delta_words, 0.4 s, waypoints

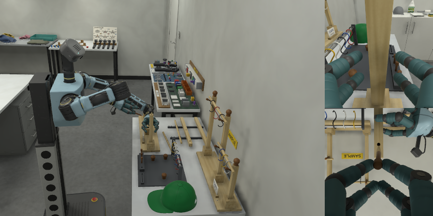R -142 755 1608, 90 42 10, -11 0 99, 7, tips 19 -13 131, 19 11 131, -19 5 131, -19 -7 130. L -34 902 1626, 11 17 -98, -99 0 -11, 45, tips 18 31 131, 19 -31 131, -19 -31 131, -19 31 131. Base. Camera 1060, 2 42 91, 100 -5 0

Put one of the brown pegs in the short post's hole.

R right 35 down 13 away 3 tipaway 0 close 7t500509497i500486494m500489494r500511495 L right 1 down 1 close 28t500487500i500513500m500513500r500485500 B500500500
